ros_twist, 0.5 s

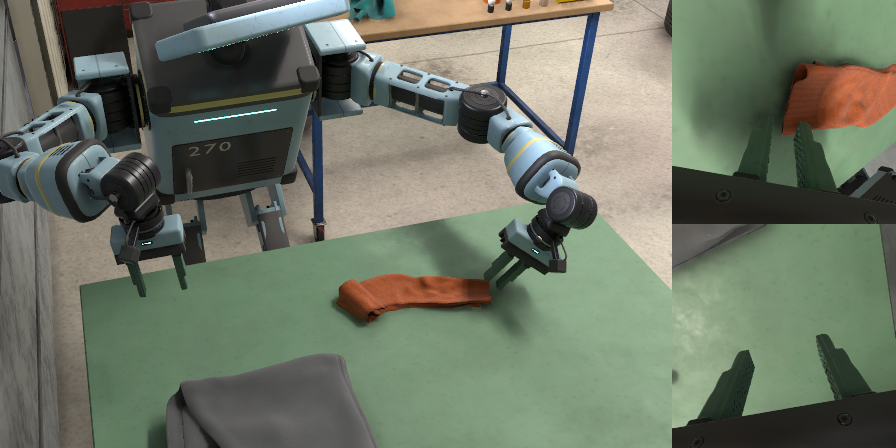R 574 -216 174, 2 11 -99, -15 -98 -11, 58. L 572 417 27, -19 -55 -81, -28 -77 58, 21. Base. Camera 1702 -267 1091, -77 24 -59, 30 95 0

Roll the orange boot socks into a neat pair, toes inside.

right_twist: {linear: {x: 0.000, y: 0.000, z: 0.000}, angular: {x: 0.00, y: 0.00, z: 0.00}}
right_gripper: {position: 0.058}
left_twist: {linear: {x: 0.004, y: 0.008, z: 0.038}, angular: {x: 0.15, y: -0.05, z: 0.14}}
left_gripper: {position: 0.031}
cmd_vel: {linear: {x: 0.000, y: 0.000}, angular: {z: 0.000}}
